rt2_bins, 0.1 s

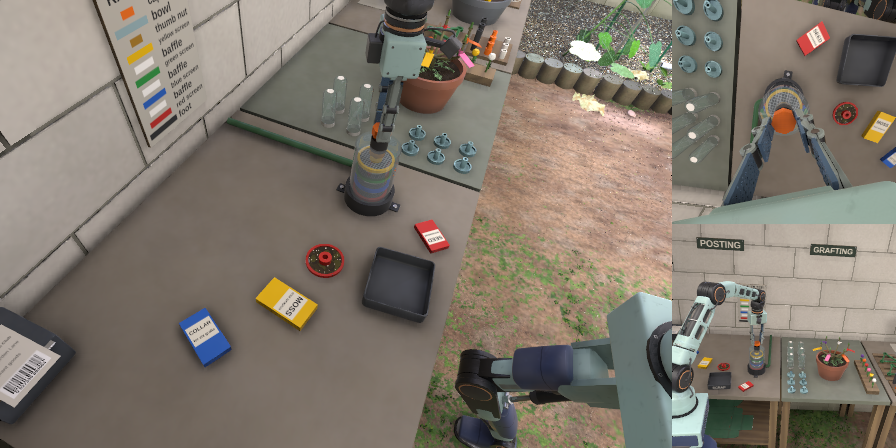R 531 -326 210, 0 0 -100, -34 94 0, 36. Base. Camera 468 301 666, 13 -62 -78, -95 -30 8

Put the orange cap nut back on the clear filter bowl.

0 128 128 129 129 127 121 166 128 128 128
